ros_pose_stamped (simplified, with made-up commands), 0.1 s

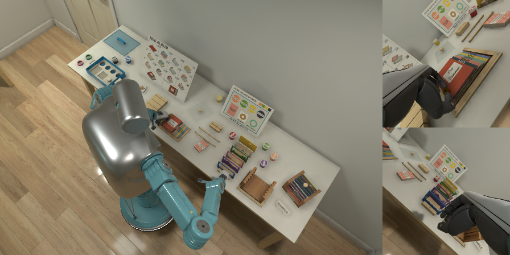R 328 -361 971, 0 0 -100, 95 30 0, 11, tips 15 33 125, 22 60 126, 4 60 125. L 306 197 829, 0 1 -100, -100 -4 0, 5, tips 18 -32 106, 18 -61 108, 6 -43 66. Base. Camera -90 -664 2438, 28 40 -87, 82 -57 1
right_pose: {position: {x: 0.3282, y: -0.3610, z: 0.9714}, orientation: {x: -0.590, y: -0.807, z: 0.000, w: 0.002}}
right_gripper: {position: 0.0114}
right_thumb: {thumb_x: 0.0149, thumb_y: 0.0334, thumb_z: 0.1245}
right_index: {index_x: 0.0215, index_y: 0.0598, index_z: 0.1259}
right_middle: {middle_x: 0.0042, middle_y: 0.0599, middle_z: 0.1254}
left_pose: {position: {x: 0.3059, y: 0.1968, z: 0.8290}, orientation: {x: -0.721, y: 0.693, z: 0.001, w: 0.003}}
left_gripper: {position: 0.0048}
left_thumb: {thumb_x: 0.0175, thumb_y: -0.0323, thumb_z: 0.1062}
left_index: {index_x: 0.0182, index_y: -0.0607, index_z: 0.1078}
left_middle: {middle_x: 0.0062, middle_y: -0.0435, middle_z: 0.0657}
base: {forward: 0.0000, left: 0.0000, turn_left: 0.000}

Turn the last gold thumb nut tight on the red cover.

right_pose: {position: {x: 0.3286, y: -0.3612, z: 0.9717}, orientation: {x: -0.590, y: -0.807, z: 0.000, w: 0.001}}
right_gripper: {position: 0.0115}
right_thumb: {thumb_x: 0.0150, thumb_y: 0.0328, thumb_z: 0.1245}
right_index: {index_x: 0.0215, index_y: 0.0597, index_z: 0.1259}
right_middle: {middle_x: 0.0043, middle_y: 0.0597, middle_z: 0.1253}
left_pose: {position: {x: 0.3075, y: 0.1951, z: 0.8290}, orientation: {x: -0.535, y: 0.845, z: 0.002, w: -0.001}}
left_gripper: {position: 0.0000}
left_thumb: {thumb_x: 0.0183, thumb_y: -0.0376, thumb_z: 0.1035}
left_index: {index_x: 0.0192, index_y: -0.0549, index_z: 0.1052}
left_middle: {middle_x: 0.0062, middle_y: -0.0435, middle_z: 0.0633}
